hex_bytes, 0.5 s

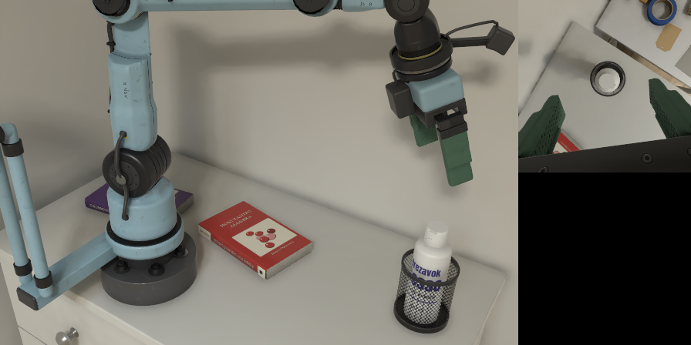R 236 347 649, 34 94 5, 14 0 -99, 94. Camera 630, 0 50 86, 100 -1 0

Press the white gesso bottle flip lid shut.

done
